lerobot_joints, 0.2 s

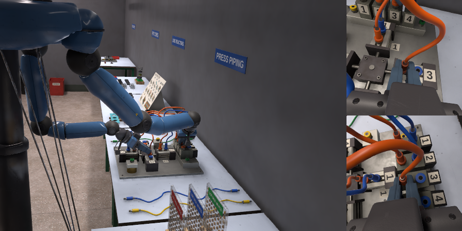R joints 1 37 53 37 -73 -68, 715 -102 923, 30 56 -77, 87 -48 -1, 12. L joints -30 -3 97 -2 -37 2, 532 -42 893, 73 -40 -56, -49 -87 0, 12. Torso joints 737. Base. Camera -472 -1229 1559, 67 68 -29, 72 -69 7
{"right_j1.pos": 1.2, "right_j2.pos": 37.1, "right_j3.pos": 52.6, "right_j4.pos": 36.5, "right_j5.pos": -72.8, "right_j6.pos": -67.8, "right_grip.pos": 13, "left_j1.pos": -30.1, "left_j2.pos": -3.5, "left_j3.pos": 96.9, "left_j4.pos": -1.7, "left_j5.pos": -37.4, "left_j6.pos": 1.8, "left_grip.pos": 13, "t1.pos": 737.2, "forward.pos": 0.0, "left.pos": 0.0, "turn_left.pos": 0.0}

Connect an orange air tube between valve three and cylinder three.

{"right_j1.pos": 1.1, "right_j2.pos": 37.1, "right_j3.pos": 52.8, "right_j4.pos": 36.4, "right_j5.pos": -72.9, "right_j6.pos": -67.7, "right_grip.pos": 25, "left_j1.pos": -30.1, "left_j2.pos": -3.5, "left_j3.pos": 97.1, "left_j4.pos": -1.7, "left_j5.pos": -37.6, "left_j6.pos": 1.8, "left_grip.pos": 25, "t1.pos": 737.4, "forward.pos": 0.0, "left.pos": 0.0, "turn_left.pos": 0.0}
